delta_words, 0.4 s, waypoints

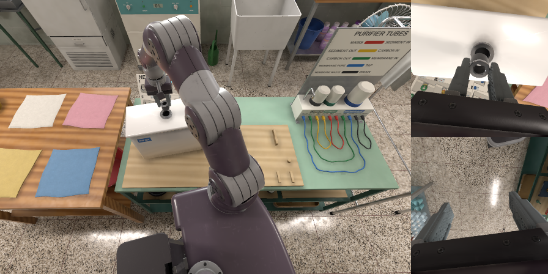R 418 548 -280, 0 100 0, -24 0 97, 94. L -174 633 537, 2 100 0, -99 2 -11, 32. Base. Head 76 60. Camera 999, 0 86 50, 100 0 0

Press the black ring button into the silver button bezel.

R right 1 L left 8 down 17 away 1 tipleft 1 close 32 B500500500
